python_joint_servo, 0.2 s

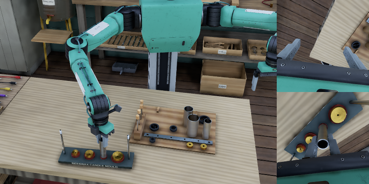R joints 90 39 -100 59 95 -81 -115, 745 -385 888, 0 0 -100, 71 71 -1, 26. L joints 101 54 -92 91 97 -97 37, 622 356 1048, 0 0 -100, 0 -100 0, 110. Torso joints 599. Camera 1808 -307 1923, -81 6 -59, 8 100 -1
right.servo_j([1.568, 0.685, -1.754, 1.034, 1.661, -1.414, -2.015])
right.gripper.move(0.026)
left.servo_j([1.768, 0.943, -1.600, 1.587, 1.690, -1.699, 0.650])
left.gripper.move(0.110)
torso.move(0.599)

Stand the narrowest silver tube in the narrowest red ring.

right.servo_j([1.567, 0.689, -1.754, 1.042, 1.656, -1.406, -2.010])
right.gripper.move(0.059)
left.servo_j([1.768, 0.942, -1.600, 1.586, 1.690, -1.700, 0.650])
